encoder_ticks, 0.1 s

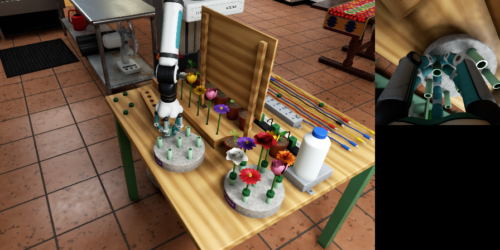R joints 41 65 86 0 29 -37, 488 -371 872, 0 0 -100, 100 -8 0, 21, tips 0 -18 148, 17 -5 147, 11 15 147, -11 15 147, -18 -6 146. Torso joints 880. Base. Camera 1276 -750 1578, -68 40 -61, 50 87 1
2515,2789,3027,2053,2377,1630,21,0,-18,148,17,-5,147,11,15,147,-11,15,147,-18,-6,146,880,0,0,2048

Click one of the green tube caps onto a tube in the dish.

2515,2789,3027,2053,2377,1630,27,0,-21,147,20,-6,147,13,17,146,-13,18,147,-21,-6,146,880,0,0,2048
